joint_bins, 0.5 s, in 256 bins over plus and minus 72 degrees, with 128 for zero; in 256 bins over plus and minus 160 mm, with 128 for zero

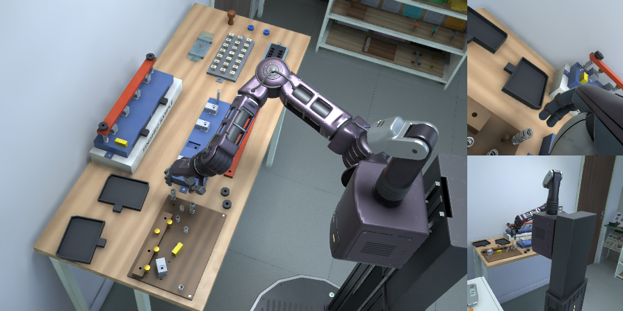R joints 102 38 -117 111 52 -72 102, 531 -131 95, 0 1 -100, 95 -30 0, 49, tips 13 8 105, 20 70 105, 5 70 105, -8 34 55, -18 33 50. Torso joints 704. Base. Camera 381 614 1284, 1 -59 -80, -99 -13 8

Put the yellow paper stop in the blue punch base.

136 81 112 114 147 128 167 157 128 128 128 128 128 128 128 128 128 128 128 128 128 128 128 129 128 128 128
